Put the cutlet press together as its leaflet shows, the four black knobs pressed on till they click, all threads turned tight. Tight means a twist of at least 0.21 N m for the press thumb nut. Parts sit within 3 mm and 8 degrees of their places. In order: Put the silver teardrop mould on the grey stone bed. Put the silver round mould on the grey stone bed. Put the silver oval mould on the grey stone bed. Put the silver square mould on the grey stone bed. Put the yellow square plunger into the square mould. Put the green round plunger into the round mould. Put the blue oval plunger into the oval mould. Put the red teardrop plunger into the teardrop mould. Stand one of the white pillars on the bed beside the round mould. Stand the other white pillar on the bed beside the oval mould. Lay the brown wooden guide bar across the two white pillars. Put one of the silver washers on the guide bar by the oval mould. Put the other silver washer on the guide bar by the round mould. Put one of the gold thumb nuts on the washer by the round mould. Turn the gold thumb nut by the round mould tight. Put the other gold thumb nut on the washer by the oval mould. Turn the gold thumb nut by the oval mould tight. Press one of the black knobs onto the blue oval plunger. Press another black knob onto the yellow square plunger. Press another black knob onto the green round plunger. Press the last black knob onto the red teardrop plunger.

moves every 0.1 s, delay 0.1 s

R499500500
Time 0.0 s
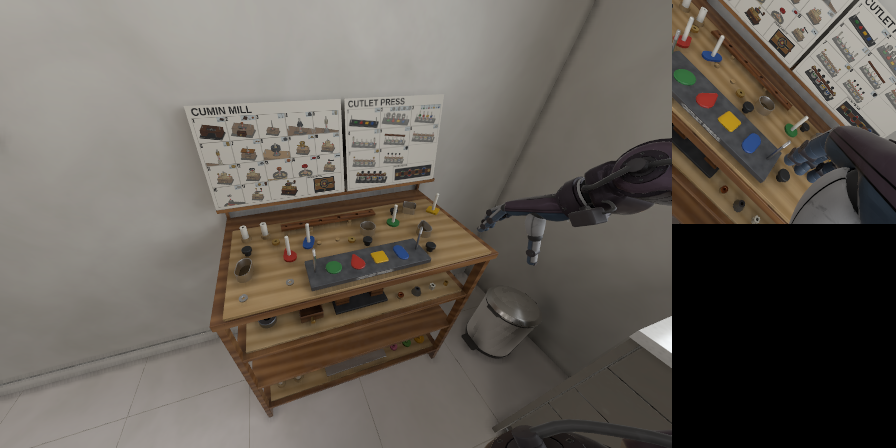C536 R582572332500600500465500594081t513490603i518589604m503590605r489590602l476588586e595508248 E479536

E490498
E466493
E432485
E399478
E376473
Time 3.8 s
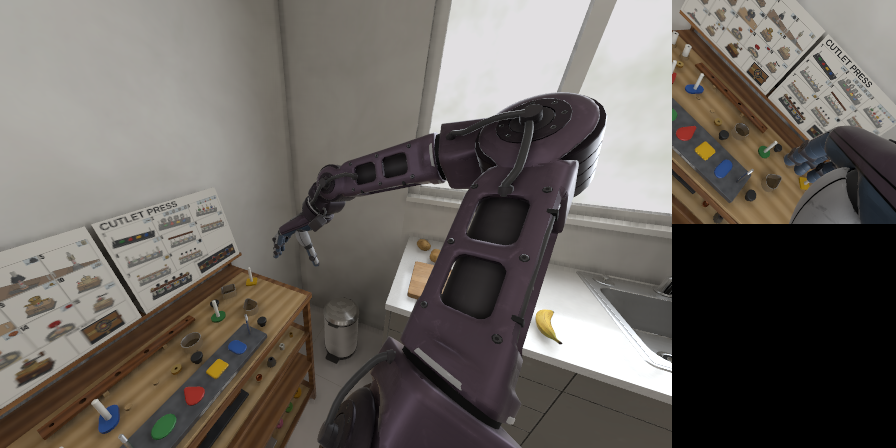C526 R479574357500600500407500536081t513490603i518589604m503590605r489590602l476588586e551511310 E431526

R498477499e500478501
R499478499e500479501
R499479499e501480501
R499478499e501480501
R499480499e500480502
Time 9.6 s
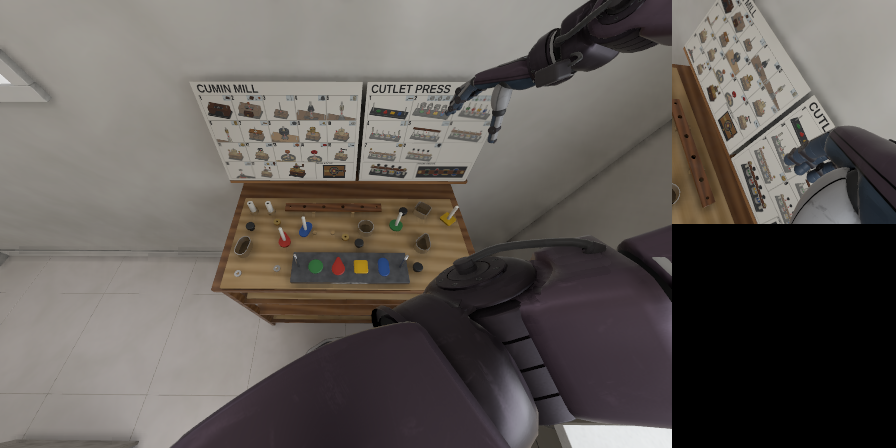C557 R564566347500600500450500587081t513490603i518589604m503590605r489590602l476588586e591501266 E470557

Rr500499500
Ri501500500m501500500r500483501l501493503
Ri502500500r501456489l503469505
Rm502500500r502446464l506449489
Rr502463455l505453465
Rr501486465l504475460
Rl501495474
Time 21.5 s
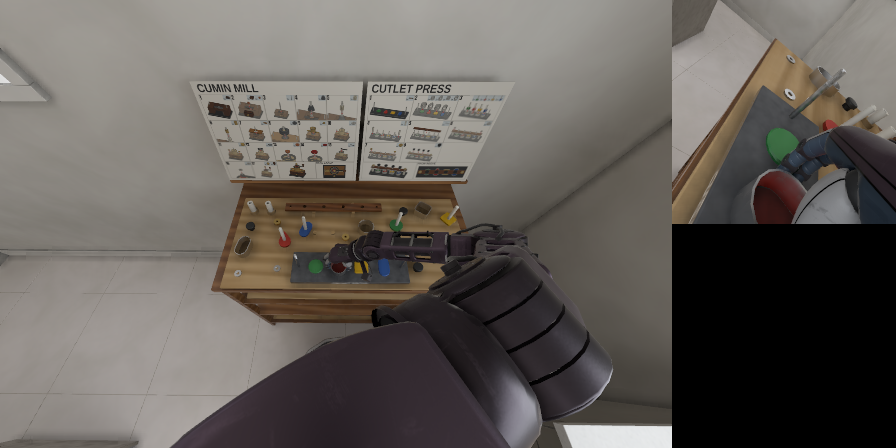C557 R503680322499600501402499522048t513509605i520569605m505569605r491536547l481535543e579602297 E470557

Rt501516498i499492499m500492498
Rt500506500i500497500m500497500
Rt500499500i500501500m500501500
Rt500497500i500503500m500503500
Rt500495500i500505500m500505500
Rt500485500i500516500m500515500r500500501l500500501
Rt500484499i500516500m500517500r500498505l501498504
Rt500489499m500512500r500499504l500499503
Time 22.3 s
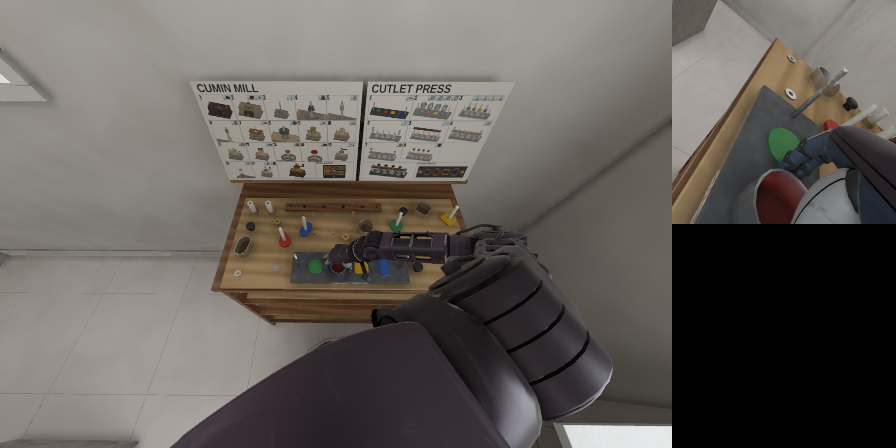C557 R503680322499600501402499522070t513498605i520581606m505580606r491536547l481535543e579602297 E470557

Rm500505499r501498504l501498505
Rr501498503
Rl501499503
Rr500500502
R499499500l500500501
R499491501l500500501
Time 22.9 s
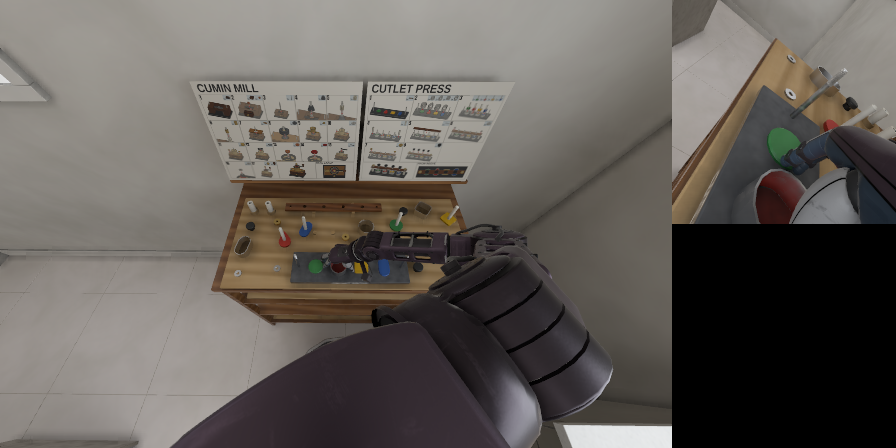C557 R503680322499600501403499522081t513491604i520586605m505588605r492533553l482533549e579602297 E470557

R501480502r500500501
R505469509500501500500r500500501
R511463518500502500500
R519468530500503499500r500501501
R525480539500503499500
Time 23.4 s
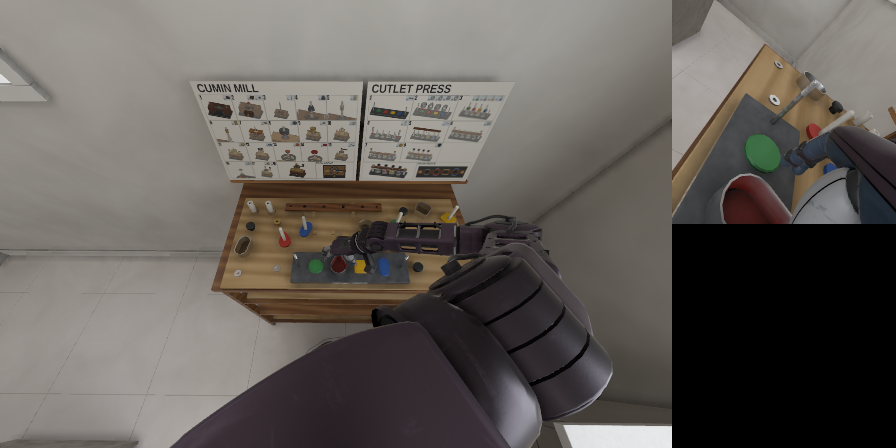C557 R506668327499600501403499524081t513491604i520586605m505588605r492533555l482533550e584592301 E470557

R528494545499504500500
R529503548499504500500
R529509547500505500500
R528513545500504500500
R526517542500504500500
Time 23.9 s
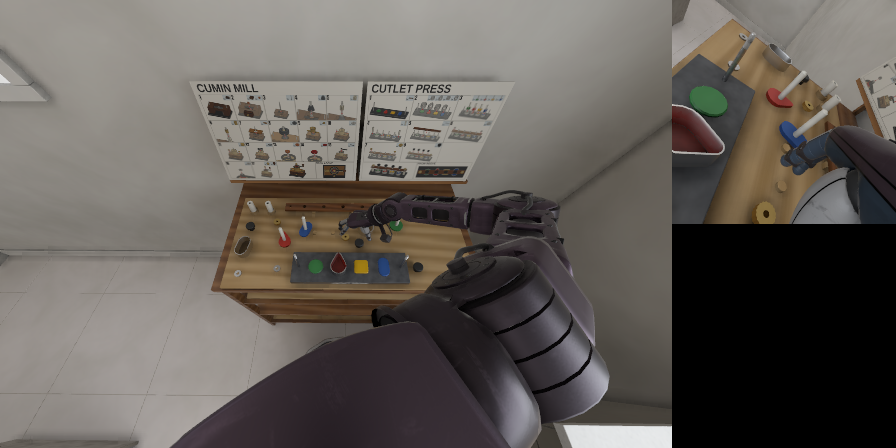C557 R521667349500600500405500531081t513491604i520586605m505588605r492534556l482533550e583588306 E470557

R524521539500504499500
R518523528
R510523516
R504515506501501500500
R501507501
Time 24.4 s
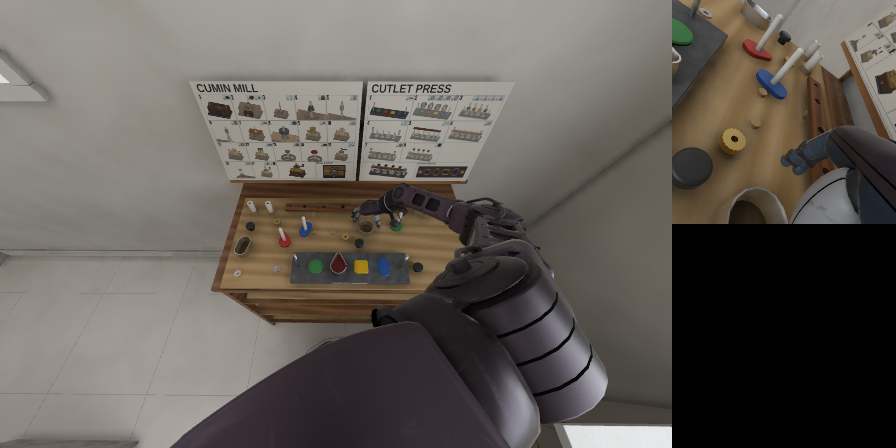C557 R530677364500600499406500534081t513491604i520586605m505588605r492534556l482533550e573598307 E470557

hold
hold
hold
hold
R499506499t500508501i500497500m500494500
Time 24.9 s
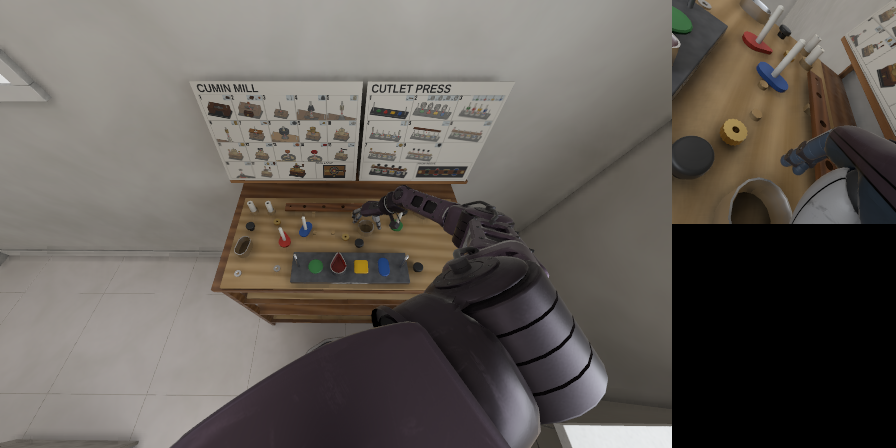C557 R530678364500600500406500535081t513491604i520586605m505588605r492534556l482533550e573598307 E470557

R499512499i500497500
R499516499500499500500m500494500
R499515500t499504500i500501499m500494500
R499510499t499503499i500502498m500494500
R499504499500500499500t500504499i500504498m500495500
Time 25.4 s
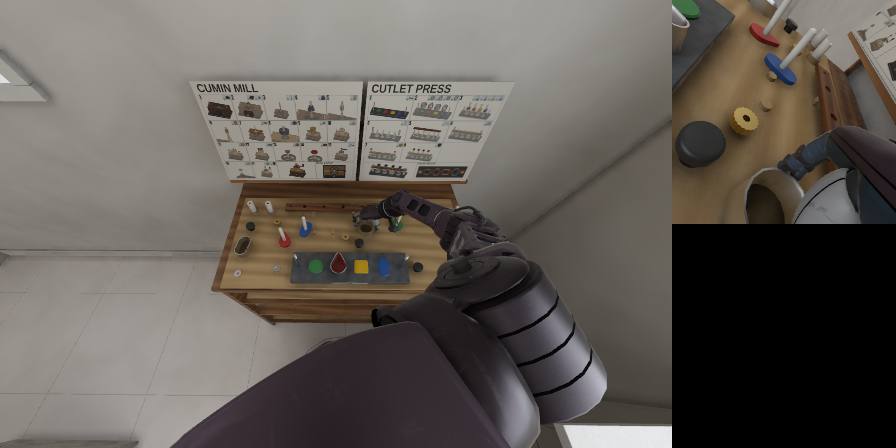C557 R530685364499600500406500534066t513500605i520579607m505579605r492534556l482533550e567603307 E470557

Rt500504500i500508498m500495500
Rt500506500m500495500
Rt500506500m500495500
Rt500502500m500495500
Rt500504500i500499500m500498500
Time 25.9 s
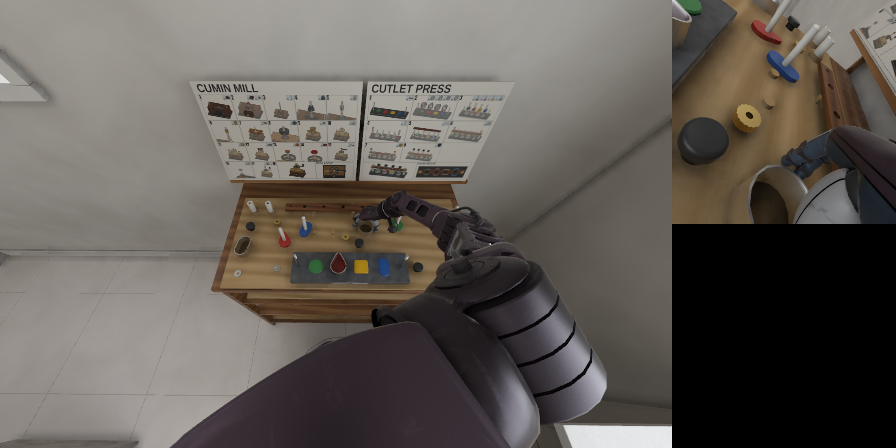C557 R530685364500600500406500534063t513505604i520587605m505573605r492534556l482533550e567602307 E470557

Rt500511500i500495502m500495500r500500498l500500499
Rt501519499i500491502m500492499l501500498
Rt501519499m500491499r500500497
Ri500493501m500488498l501500498
R499494499t500516498m500485498r500500498l500500498
R499485499r500500498l500500498
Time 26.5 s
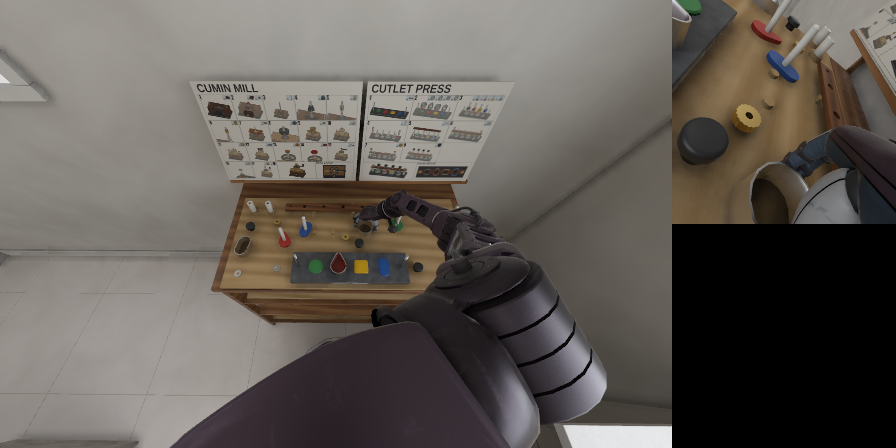C557 R530685364500600500406500534055t514509605i520578607m505575605r492534553l483533548e567602307 E470557

R495475496500498500500t499516498r500500498l500500498
R488469489500494500500
R481470482500490500500r499500498l500501498
R475476476500486500500
R470483473500483501500
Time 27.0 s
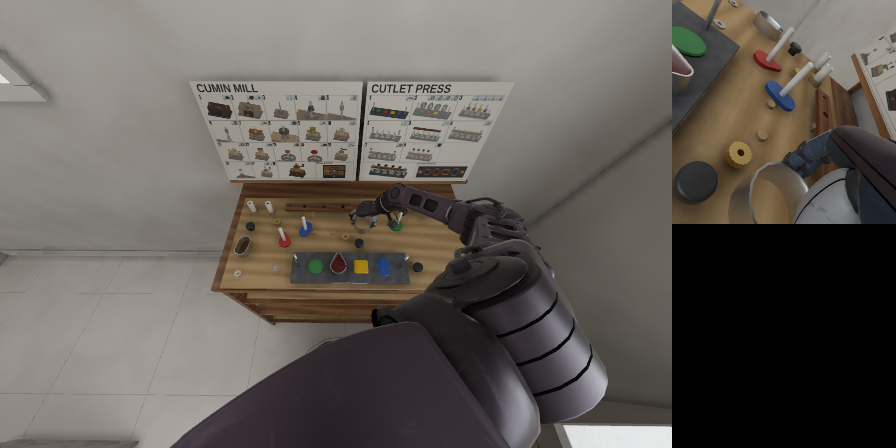C557 R524672359501600500403501523054t513509605i520577607m505575605r492534550l482534544e576594307 E470557

R467489472500482501500r500501498l500501499e498496505
R465493470499481500500
R464496469499481500500
R463498468499481500500
R463498468500481500500
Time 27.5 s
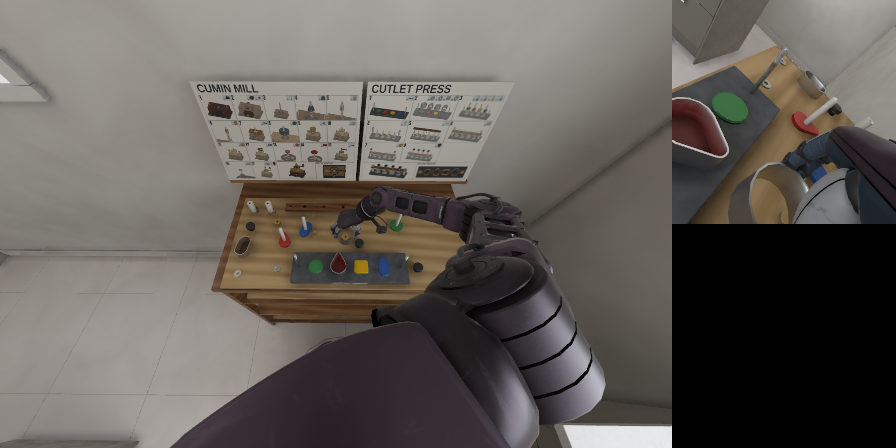C557 R509669346500600500400500495054t513509605i520577607m505575605r492535548l482534543e574594309 E470557

R463499467500480500500
R463499468500480501500
R464503468500480500500
R465507470500481500500
R470513474499484500500
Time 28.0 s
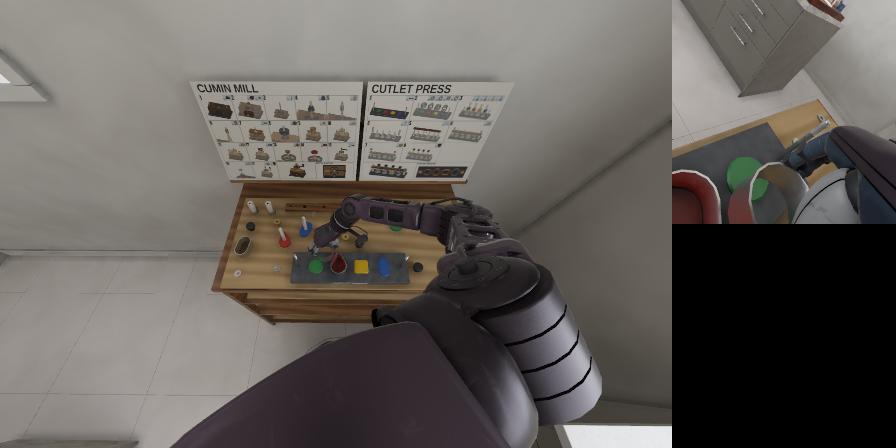C557 R490670329500600500409500459054t513509605i520577607m505575605r492535548l482534543e563601311 E470557

R479518482499489500500
R489517490500495500500
hold
R500502498
hold
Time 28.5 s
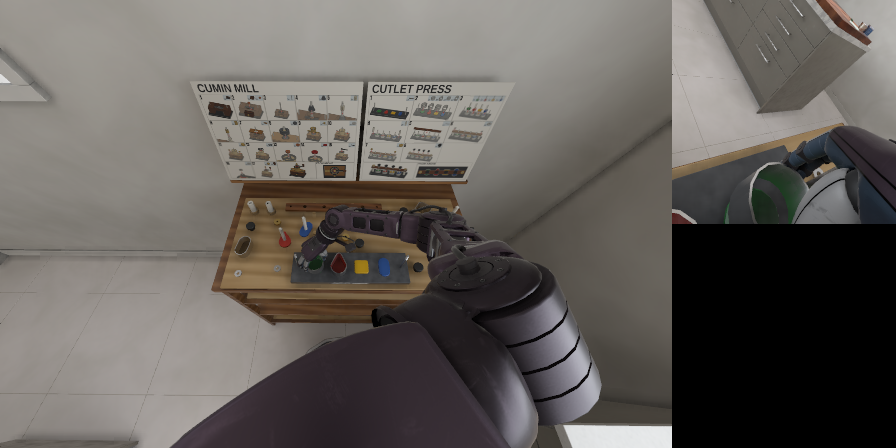C557 R484676325500600500413500451054t513509605i520577607m505575605r492535548l482534543e556605310 E470557

hold
R500504500
R500508501
R500510500
R500509500501499500500t498517497r500501499l500501499
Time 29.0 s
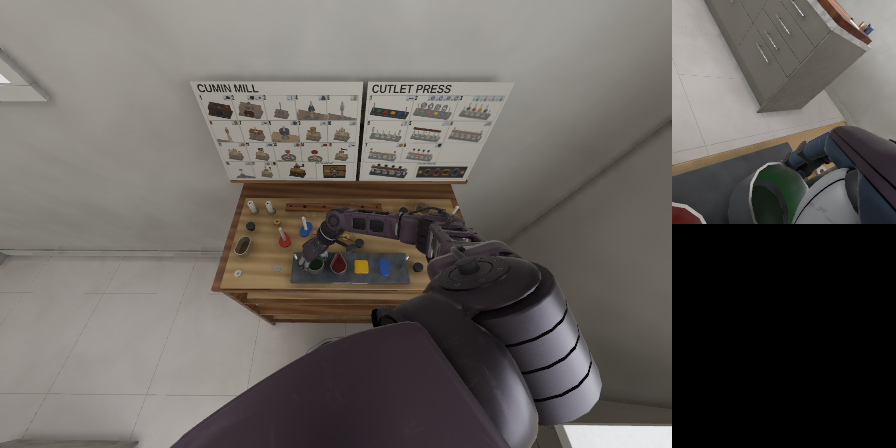C557 R485679325500600500413500451054t513509605i520577607m505575605r492535548l482534543e555606310 E470557

hold
R499502499
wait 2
Rt500513499i500499500m500489498
Rt500504500m500496500
Rt500499500i500501500m500501500
Rt500497500i500504500m500503500
Rt500496500i500505500m500505500
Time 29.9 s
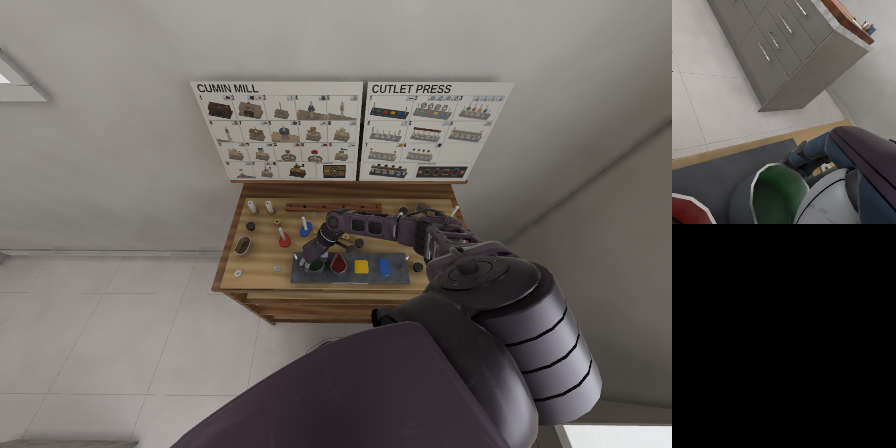C557 R485680325500600500413500450057t511507604i520578607m505576605r492535547l482535543e555607310 E470557

hold
Rm500502500
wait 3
R500498499
R500489499
R500478500i500502499
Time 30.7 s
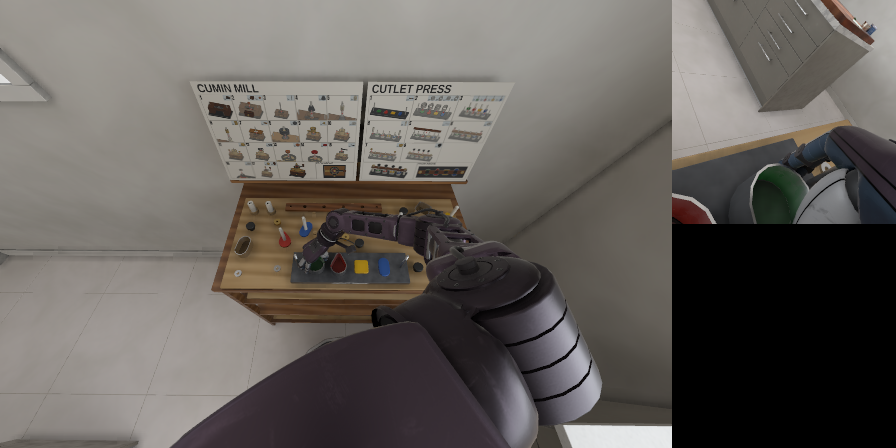C557 R485679325500600500413500450064t511504604i520581607m505580605r492535547l482535543e555606310 E470557

R499464500t500496500r500500501l500499501e514482511
R499454500t501495500r500498503l501498502
R499447499r500499505l501498504
R499444499i501503498r500499503l500499503
R499442499i501500498r500500502l499501504
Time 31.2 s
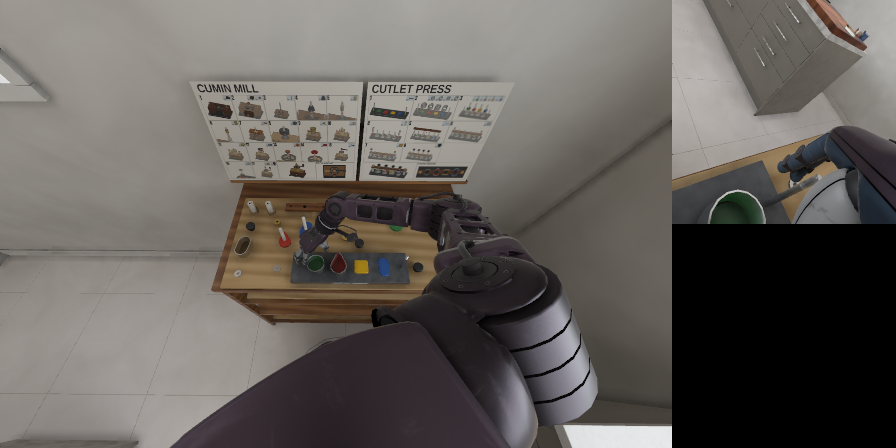C557 R485657325500600501413500450068t512499604i519579607m505580605r492534551l482533546e563596315 E470557

R499443499r500500502l500500504
R500444499l501499503
R499445499i500501499l501499502
R499445499r500500502
R499448499
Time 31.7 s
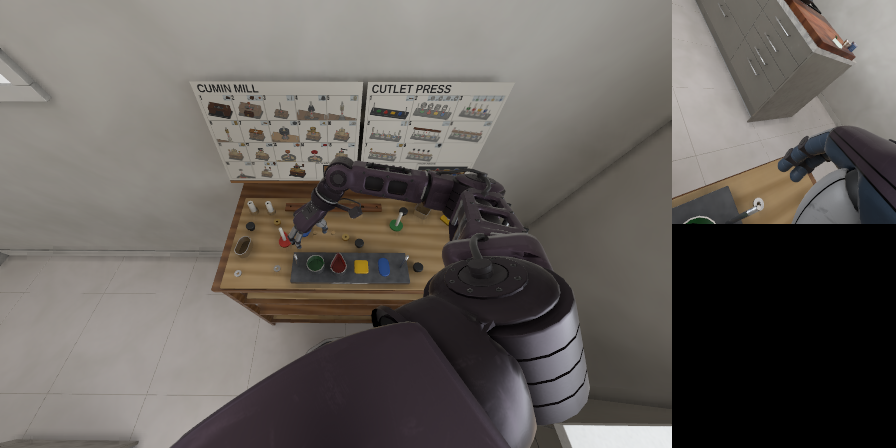C557 R485629325500600501413500450068t512499604i520579605m505580605r492534553l482533550e567586320 E470557

R499456499r500500502
R499468499e501482508
R499482499e502486505
hold
hold
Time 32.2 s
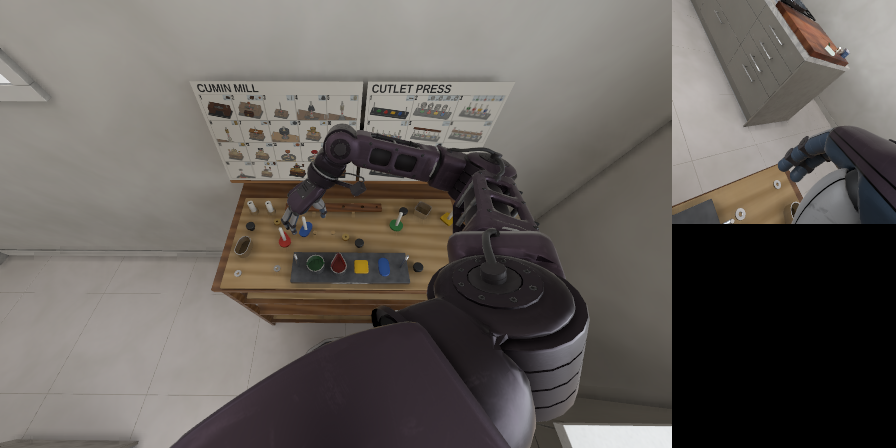C557 R485615325500600501413500450068t512499604i520579605m505580605r492534555l482533550e567579323 E470557

hold
hold
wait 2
R499503499e501503500
R500509499e501509500
R500516499e501517500
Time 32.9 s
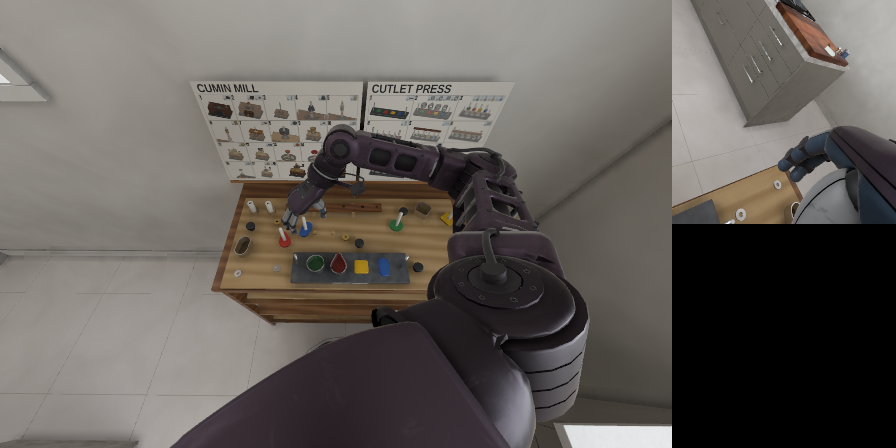C557 R485616325500600500413500450068t512499604i520579605m505580605r492534555l482533550e567579323 E470557

R500522499e501522499
R499527499e501525499
R499529499e501525499
R499526499e501525499
R499523499e501523499
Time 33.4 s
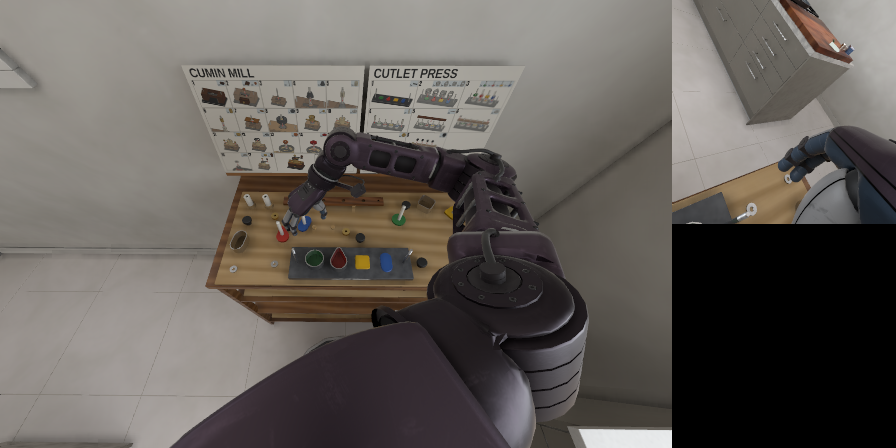C557 R485617325500600500413500450068t512499604i520579605m505580605r492534555l482533550e567579322 E470557

R499520499e501521500
R499521499e501521500
R499521499e501522500
R499522499e501523500
R499524499e501524499
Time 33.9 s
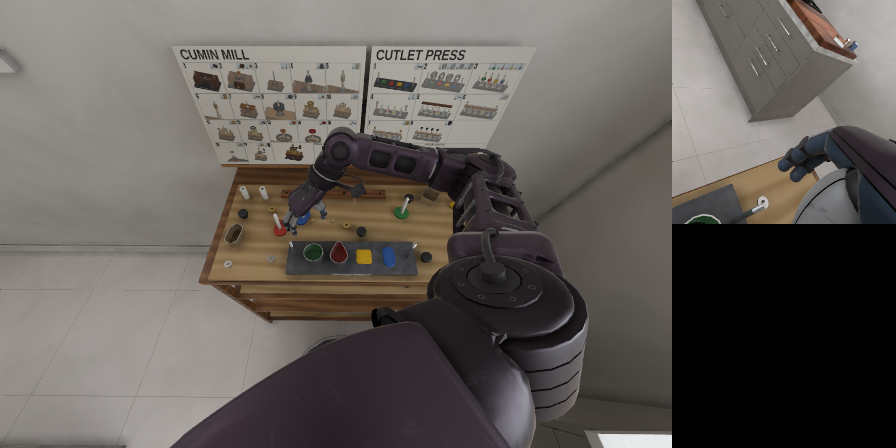C557 R485617325500600500413500450068t512499604i520579605m505580605r492534555l482533550e567579323 E470557

R500522499e501522499
R500520499e501520500
R500521499e501522500
R499521499e501523500
R499517499e500521501
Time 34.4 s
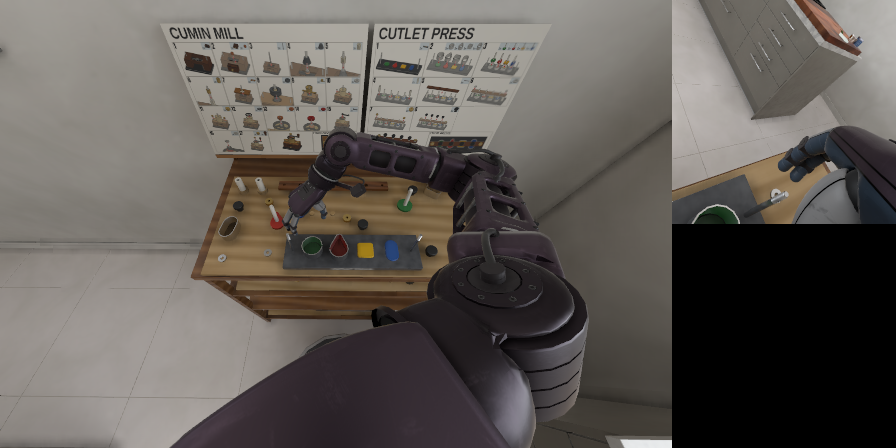C557 R485617325500600500413500450068t512499604i520579605m505580605r492534555l482533550e567579322 E470557

R499510499e501513501
hold
hold
hold
hold
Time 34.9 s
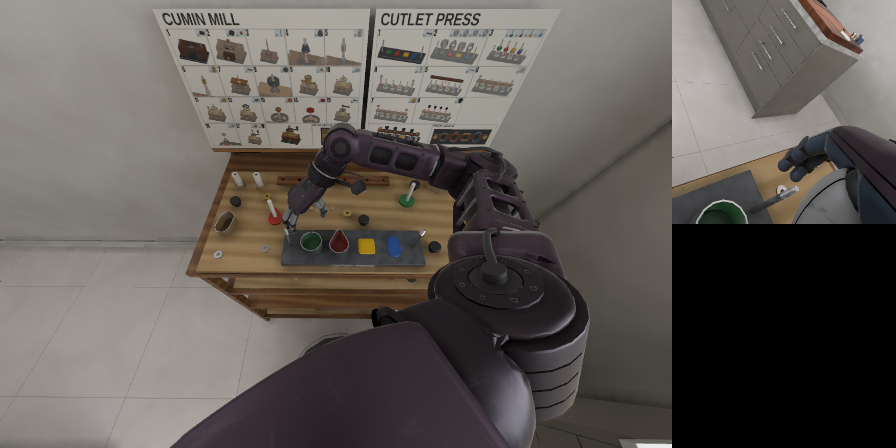C557 R485615325500600500413500450068t512499604i520579605m505580605r492534555l482533550e567579323 E470557

hold
R493493501500502500500t500499500i500501500m500501500
R484487503500505500500e489493508
R468490508500510500500e476496512
R454501512500514500500e464502513
R446511514500516500500e456509511
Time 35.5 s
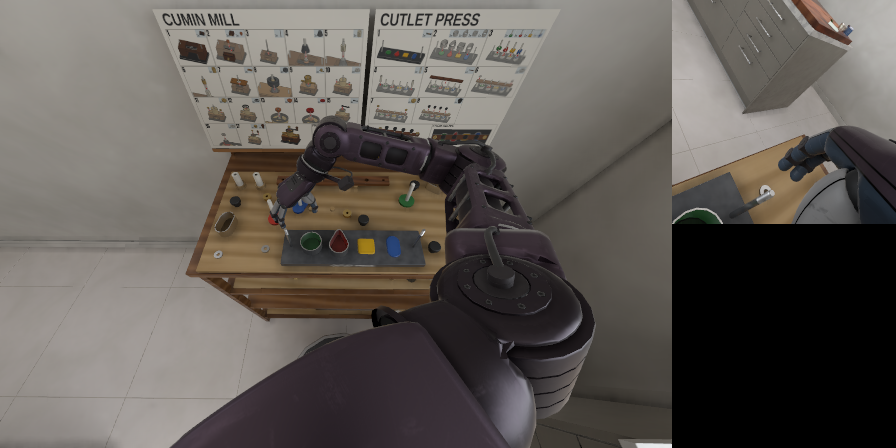C557 R474613328500600500408500460070t512498604i520580605m505581605r492534555l482533550e558578327 E470557

R444516514500516500500
R444519515501517500500
R444520515501517500500
R444520515501517501500
R444520514501517501500
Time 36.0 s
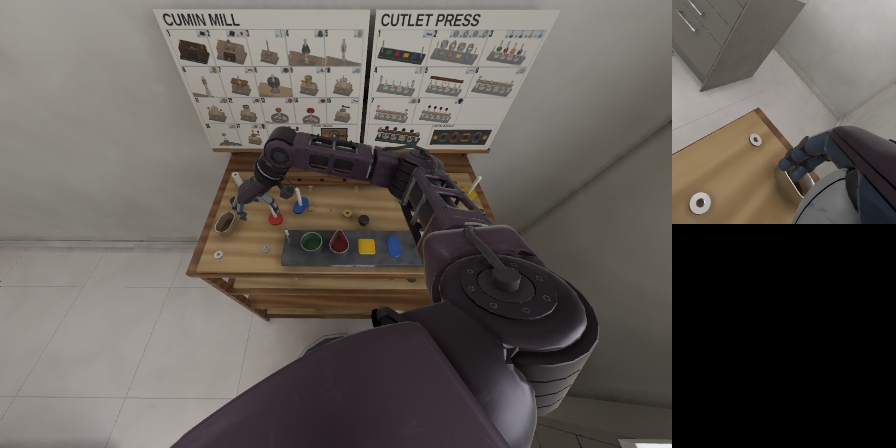C557 R448622336501600499401501487070t512498604i520580605m505581605r492534555l482533550e535584329 E470557

R445521514501517501500
R446522514501516501500
R449526513501515500500
R454529511501514500500
R467529508501511500500
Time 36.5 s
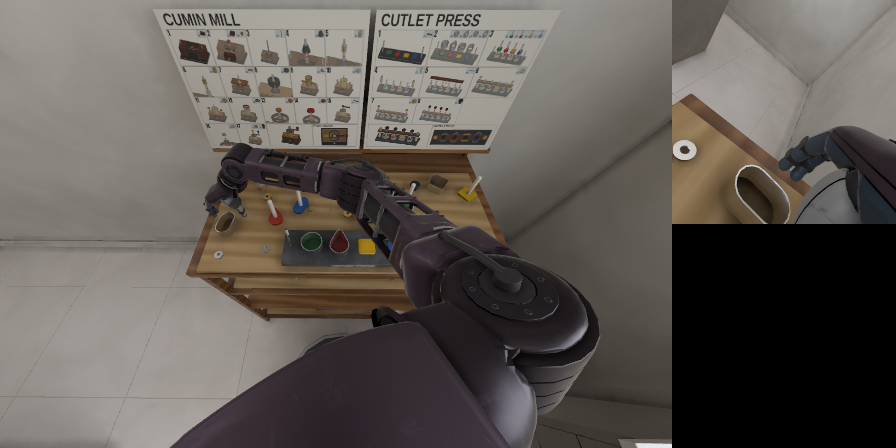C557 R425632343501600499401501510070t512498604i520580605m505581605r492534555l482533550e514586325 E470557

R480526504502507501500
R492516501
R498507500
hold
R500500499500500500500
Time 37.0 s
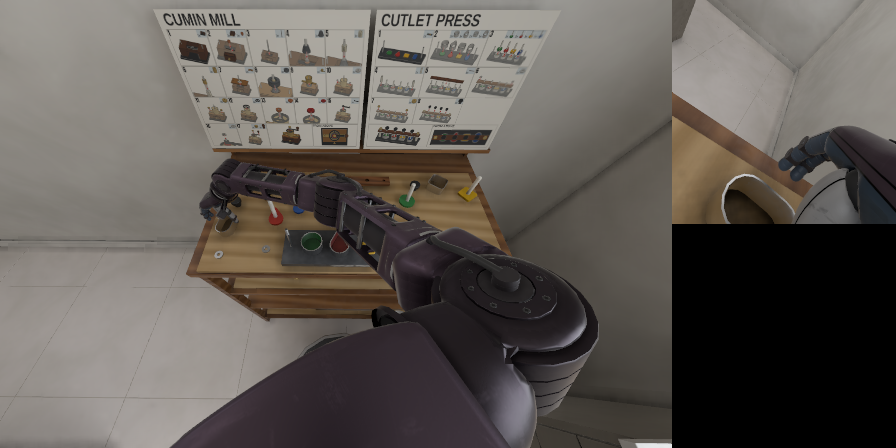C557 R418640345500600500402500519070t512498604i520580605m505581605r492534555l482533550e502589319 E470557

hold
hold
R500506499t500505500i500495500m500495500
R500513499
R500517499t500505500i500495500m500495500
R500516499t500505500i500495500m500495500
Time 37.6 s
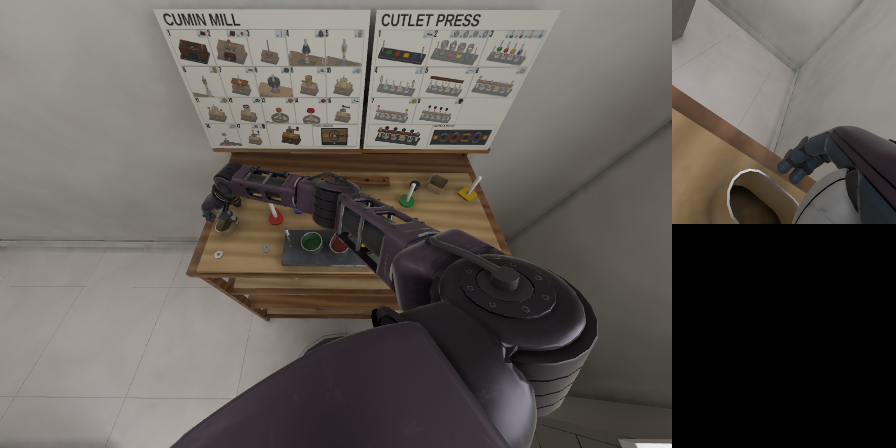C557 R418644345500600500402500519061t512503604i520576605m505576605r492534555l482533550e501590317 E470557

R500510498t500505500i500495500m500495500
Rt500505500i500495500m500495500
Rt500505500i500495500m500495500
Rt500504500i500495500m500495500
Rt500504500i500495500m500495500
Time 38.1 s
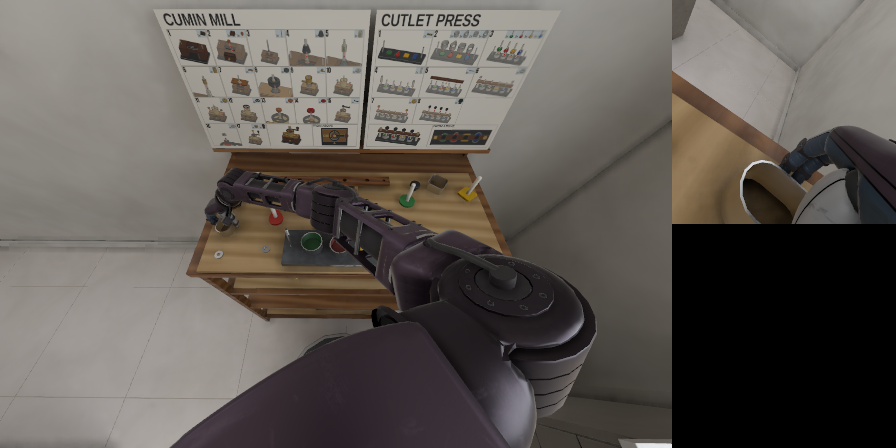C557 R418647345500600500402500519046t512510604i520568605m505569605r492534555l482533550e501591316 E470557

Rt500504500i500495500m500495500
Rt500499500i499500500m500498500
Rt501507500i500498500m500498500
Rt501514498i499495499m500495498r500500498l500500498
Rt501520497i499491499m500492498
Rt501518497i499491499r500500497l501500498
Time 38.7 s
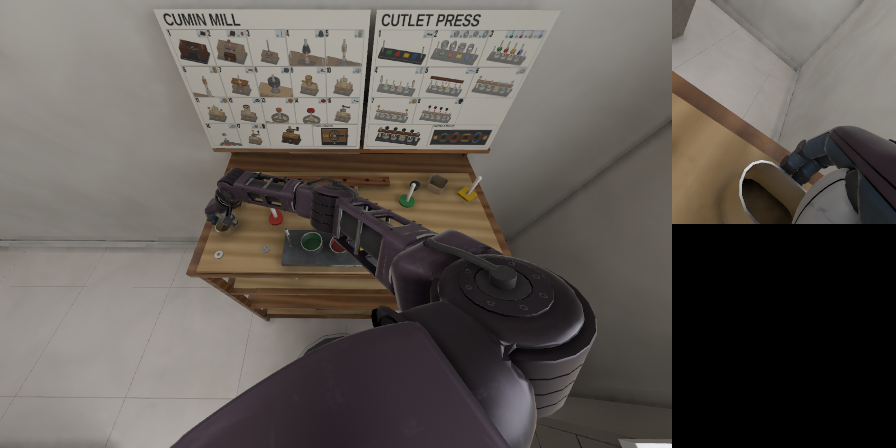C557 R418647345500600500402500519041t513512604i520566605m505566605r492534554l482533548e501591316 E470557

R500499499t501519497i499489499m500490498l501500498
Rr500500498
R501499499r500500498l500500498
Ri500490498r500500498l500500498
hold
Rr500500498l500500498
hold
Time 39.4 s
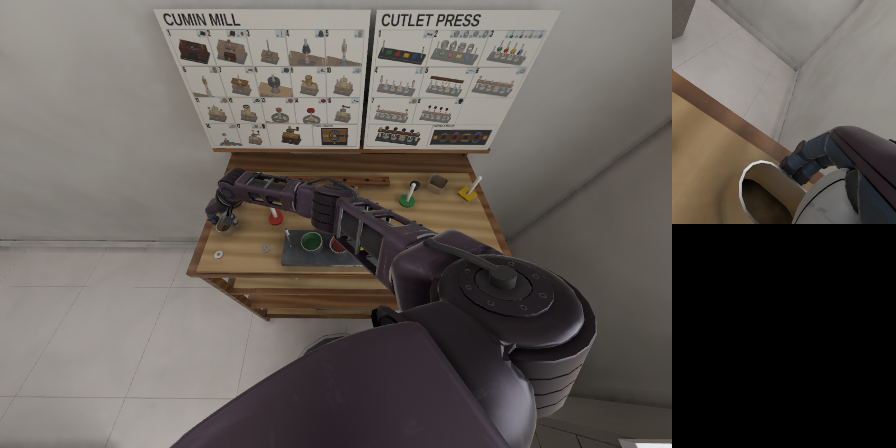C557 R418647345500600500402500519041t512512605i520565605m505565605r492534550l482533545e501591316 E470557

hold
R500488498r500501498l500501499
R501476498
R505465498
R510462498500499500500e518486517
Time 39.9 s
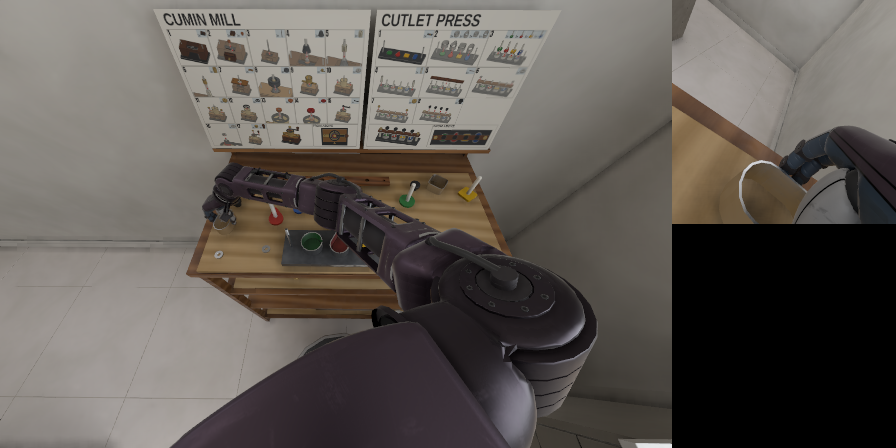C557 R419640344500600500402500519041t512512605i520565605m505565605r492535548l482534543e504589319 E470557

R516461497r499501499l500501499
R522463496500499500500
R530466494500499500500
R537471493500498500500
R543475492
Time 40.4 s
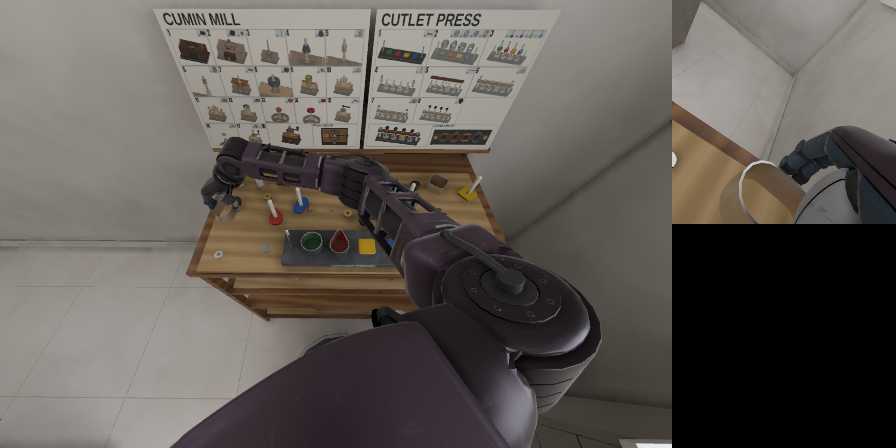C557 R430622343499600501401499517041t512512605i520565605m505565605r491535547l482535543e519584327 E470557

R547480491499498499500
R550485490499498499500
R553489490499497499500
R555492490
R557495490499497500500
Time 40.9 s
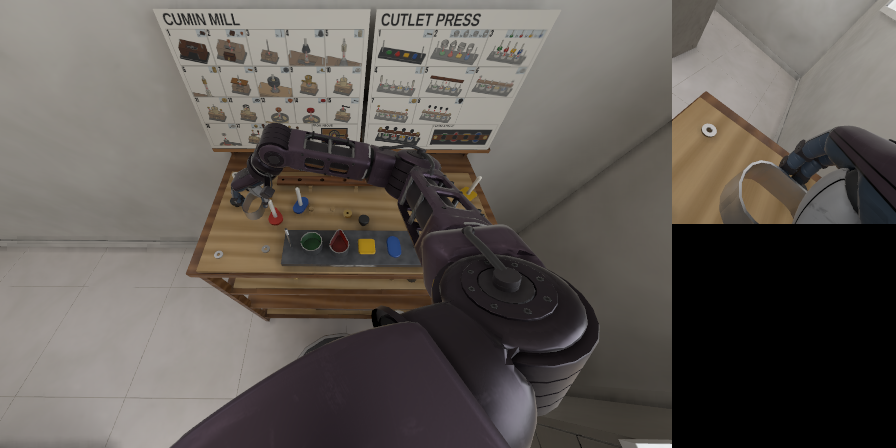C557 R455615339500600500401500514041t512512605i520565605m505565605r491535547l482535543e544582329 E470557

R559498489500497500500
R560500489500497499500e561485486
R561501488499498499500
R561502489499497499500
R561503489
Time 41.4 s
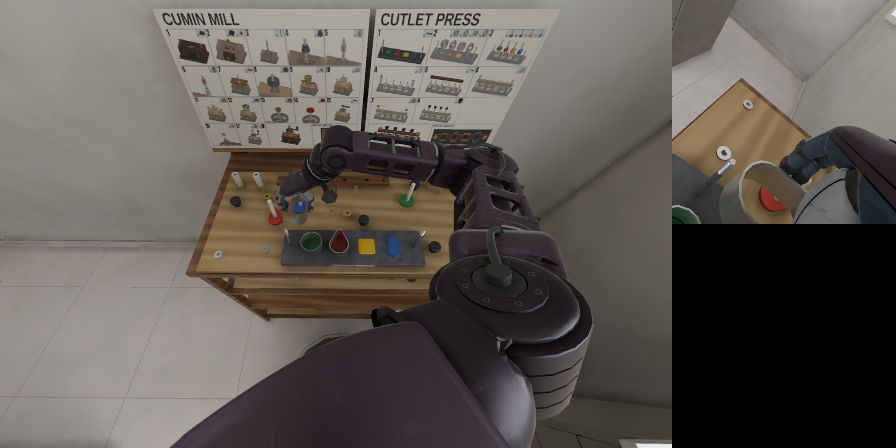C557 R484615334500600500400500510041t512512605i520565605m505565605r491535547l482535543e572575321 E470557

R562503489500497500500
R562503489499497500500
R562504489
R560506490500498499500
R559510490500497499500
